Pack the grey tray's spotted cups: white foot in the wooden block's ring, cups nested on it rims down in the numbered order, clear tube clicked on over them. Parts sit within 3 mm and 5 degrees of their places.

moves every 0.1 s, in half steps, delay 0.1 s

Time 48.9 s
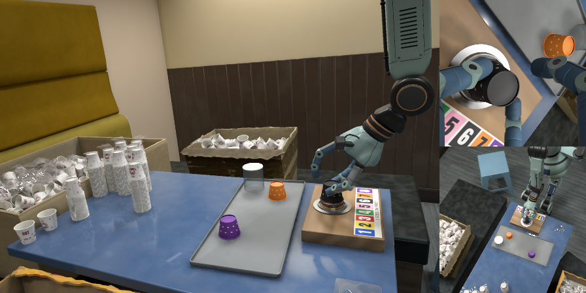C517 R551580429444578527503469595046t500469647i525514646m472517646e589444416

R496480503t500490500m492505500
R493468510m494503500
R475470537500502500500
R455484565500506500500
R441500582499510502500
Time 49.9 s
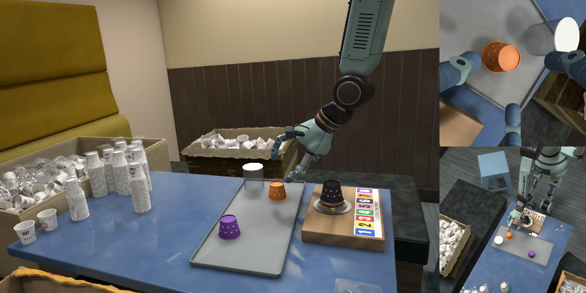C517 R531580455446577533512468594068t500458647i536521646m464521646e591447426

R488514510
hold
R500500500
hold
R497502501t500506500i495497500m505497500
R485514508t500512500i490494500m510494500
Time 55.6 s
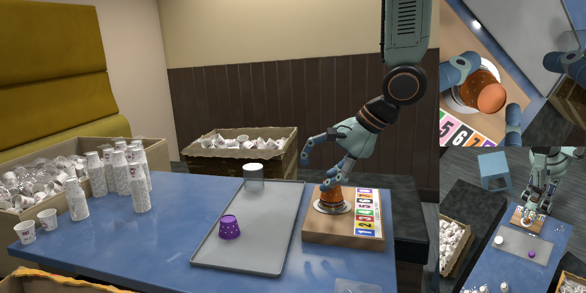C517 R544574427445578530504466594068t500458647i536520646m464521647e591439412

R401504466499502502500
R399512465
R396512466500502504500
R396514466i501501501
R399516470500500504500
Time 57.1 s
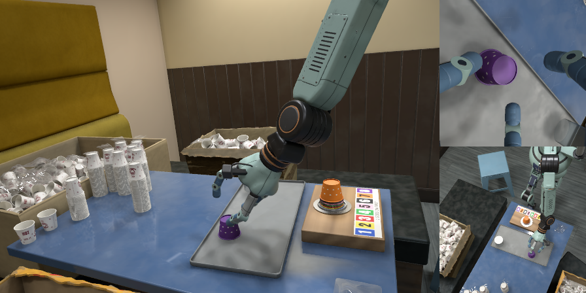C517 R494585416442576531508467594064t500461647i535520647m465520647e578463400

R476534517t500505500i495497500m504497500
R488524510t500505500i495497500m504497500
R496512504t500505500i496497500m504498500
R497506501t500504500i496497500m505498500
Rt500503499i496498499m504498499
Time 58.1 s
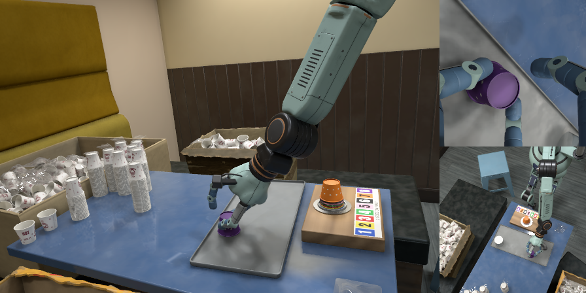C517 R489589419442575531508467594043t500470646i524514646m474516646e576472402

R504420500
R522412504t500503500i499499500
R543416508500498500500
R570440512500496500500
R590468516501496498500
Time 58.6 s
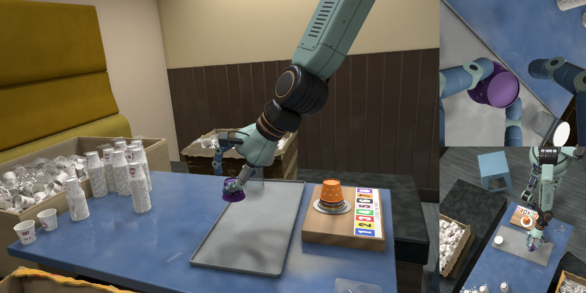C517 R496568420441575531507467594041t500471646i523513645m475516646e582452402

R601486517501496498500i500501500m501497499
R605498519499496497500t500501500i501501501m500497500
R605502519499496497500m500498500
R605500519500496500500i502501500
R603500518500496500500i501501500m501499500
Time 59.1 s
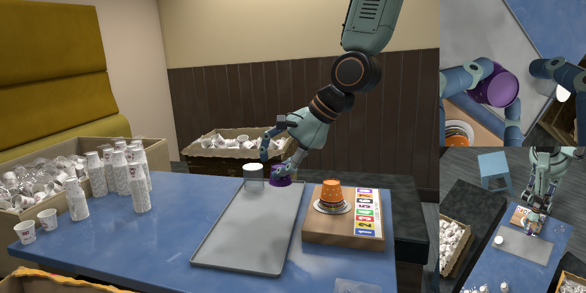C517 R523565425441576528502467594042t500470647i523513646m474515646e591438407

R601502517i501501500
R590502516501498498500t500501500
R576504513m501499500
R555510510
R535512506500500500500i501500500
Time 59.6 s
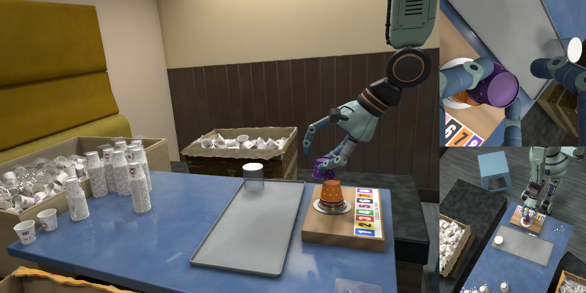C517 R547566429440575526500467594043t500470647i524514646m473515647e597432413

R516510504
hold
R500500500
hold
R500502500
R499516497
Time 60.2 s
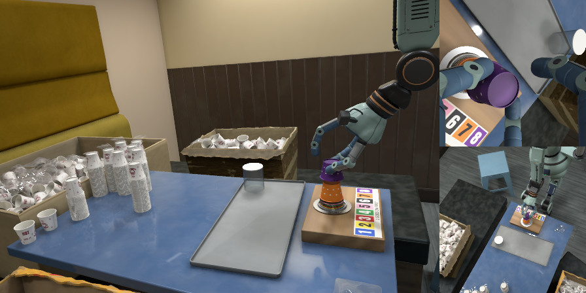C517 R551567429440575526500467594043t500470647i525514646m473515647e596433415

R498532495
R497544496
R498544499
R500534500m501500499
R502522501t500500499
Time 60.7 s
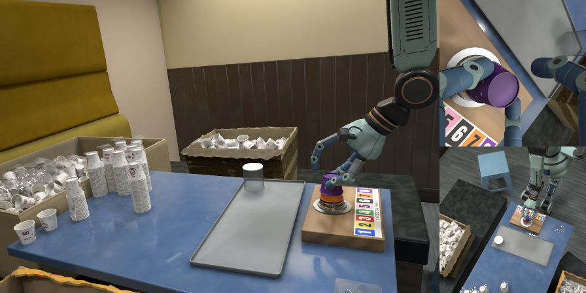C517 R550576429440576526500467594043t500470647i525514646m473516647e591441416

R500512500
R500504500m500499500
Rt500502500i498499500m502497500
Rt500503499i497498499m504497499
Ri498499499m503498499
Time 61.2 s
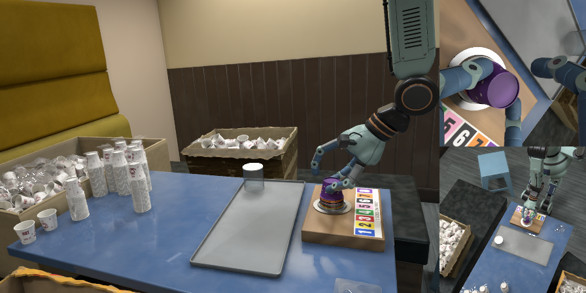C517 R550579429440575526500467594043t500470646i524514646m474516646e589444416

Rt500501500i501500500m501500500
R500502500t500498500i503502501m498501500
Rt500496500i505503501m496502500
Rt500494500i506504500m494502500
R500498500t500483500i516509500m485507500
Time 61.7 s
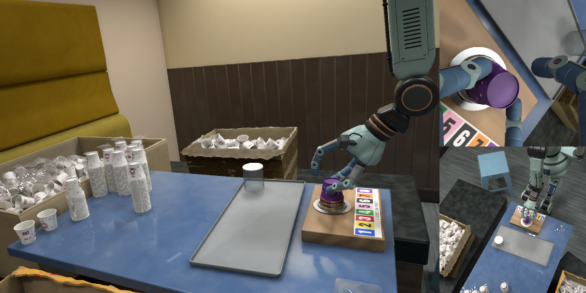C517 R550579429440575526500467594047t500468646i526515646m472517646e589445416

R500494500t500480500i519511500m482509500
R500480500
R500462500t500492500
R500434500
R500412500
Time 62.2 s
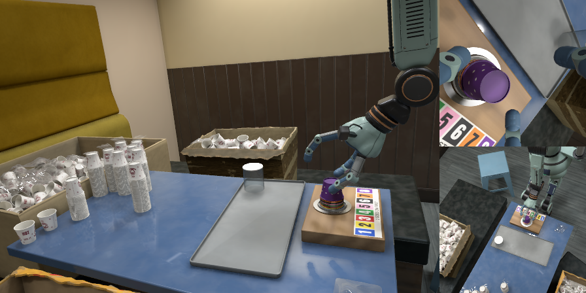C517 R550573429440575526500467594089t500447646i545526646m454526646e591440416

R500400500500498500500
R499398502500494500500
R491394513500492500500
R480406530500492500500
R462430555499490502500
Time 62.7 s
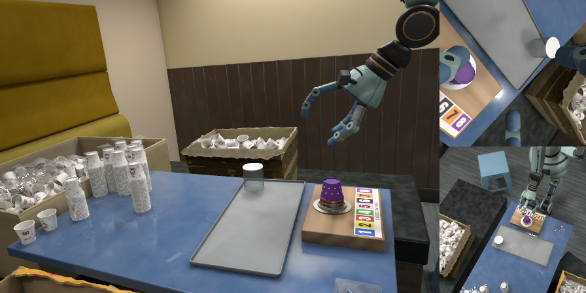C517 R549545431439575524496467594090t500447646i546526646m454527646e612417412

R448462577499490502500
R442484590502490501500
R442496594502488501500
R442500594501488503500
R442502594501488503500
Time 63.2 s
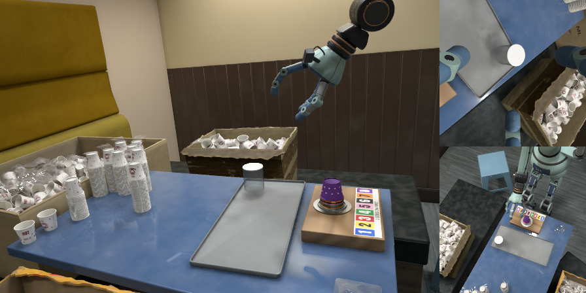C517 R535538452436575517487467593090t500447646i546526646m454527646e617416419

R444512590502490501500
R446526582502490501500
R452554565501490503500
R463582544501490503500
R472596520501490503500
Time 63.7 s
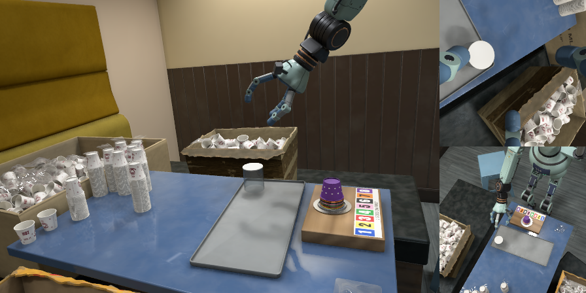C517 R520547473434574511478466592090t500447646i546526646m454527646e608430434

R481604506501492503500
R487598500
R489586499500498500500
R492564498
R495544497
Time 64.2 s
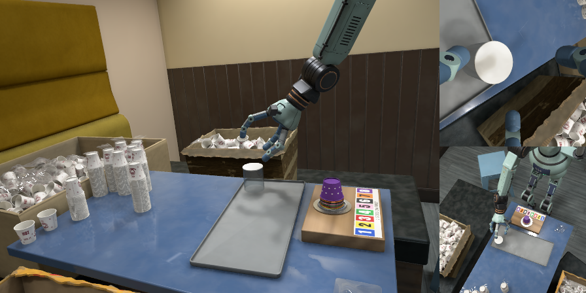C517 R516572475433574508474466590090t500447646i546526646m454527646e597451442

R498522499
hold
hold
hold
R480512499t500506500i494497500m505497500
R462526501t500512500i489494500m511494500
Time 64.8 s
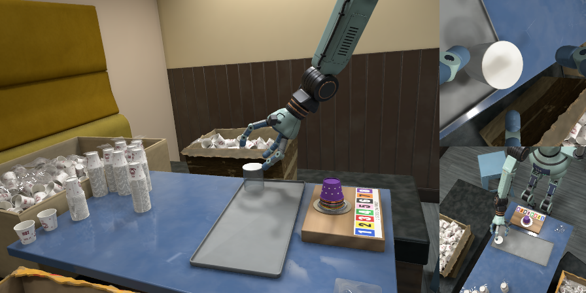C517 R515576475433574508474466590090t500447646i546526646m454527646e596456443

R462536501t500508500i494497500m507496500
R470536503i495497500m505497500
R481524502501500503500t500503500i497498500m503498500
R493514501m503498500
Rt500505499i494497499m506497499
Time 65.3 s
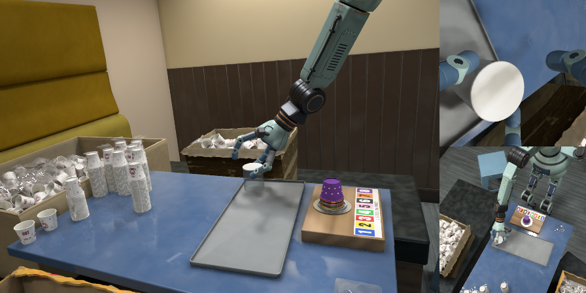C517 R507584475432573508474466590071t500456646i537522646m462522646e591467443

Rt500502500i498499500m502499500
Rt500504499i495497499m505497499
R500498500
R500484500t500505499m505495499
R500466500t500503500i499499500m503496500
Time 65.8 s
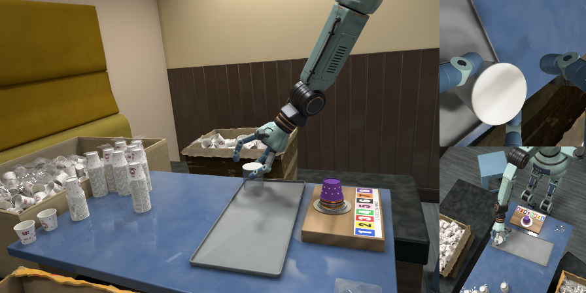C517 R507584476432573508474465590062t500460646i532518645m465521646e591467443

R500442500i501500501m502496500
R501422498t500502500i502501501m501497500
R504408496500496500500
R511408487500494500500t500501500
R529418468498492499500i501501500m501498500
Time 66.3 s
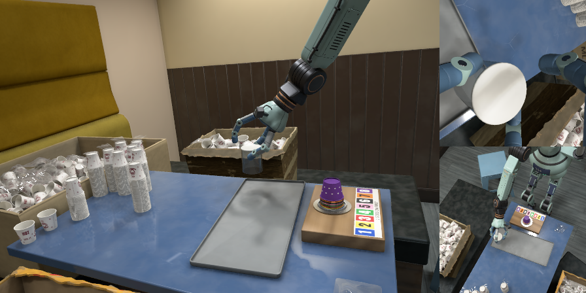C517 R507567475432573508473465590063t500460646i532518646m465521647e595454441

R546438447498488499500i501501500
R560466434500488500500
R566488426500488500500i501501500
R568498422499486497500t500501500
R567502419499486497500
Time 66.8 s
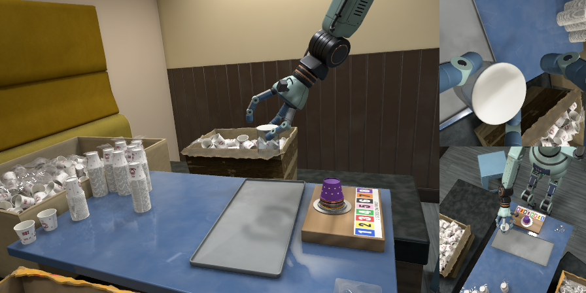C517 R520553461431573501465465587064t500459647i533519646m464521647e604435434

R569502420500486500500
R567502424500486500500
R566504426498488499500
R564506425498490499500
R558510433498492499500m501499500
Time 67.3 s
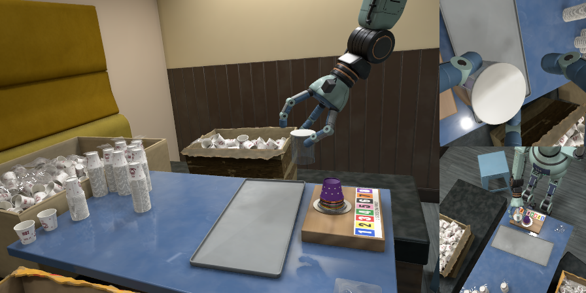C517 R539553440432573493455465582065t500459647i533520646m464521647e609427428

R547518445498494499500
R529524465
R512528484
R504520496
hold
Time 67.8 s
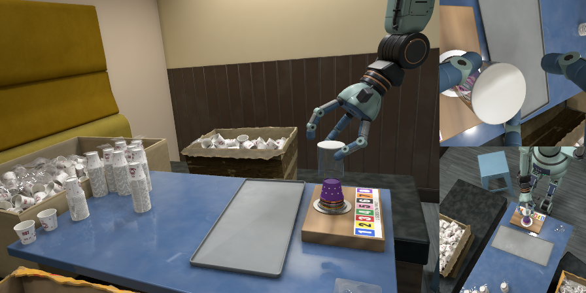C517 R549558428432573490451466580065t500459647i533520646m464521647e607427427

hold
R504512493504500502500
R505526489510500503500
R503542490512500504500
R501550494509500504500
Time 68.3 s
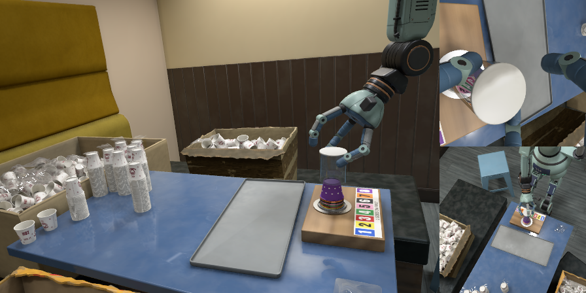C517 R550562427432573492452463579065t500459647i533520646m464521647e604430427

R500544500505500503500
R501530503
R500516500
R500506500
hold
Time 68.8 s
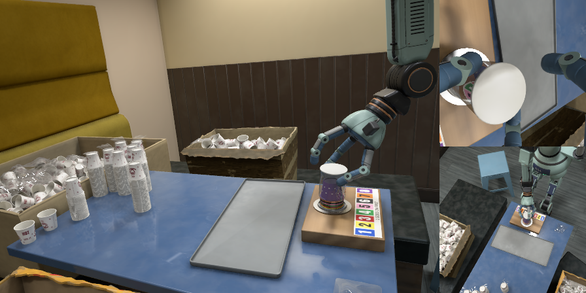C517 R550571426430571496452458577065t500459647i533520646m464521647e597440429

hold
R499508502
R499516502
R499518502
R499514502
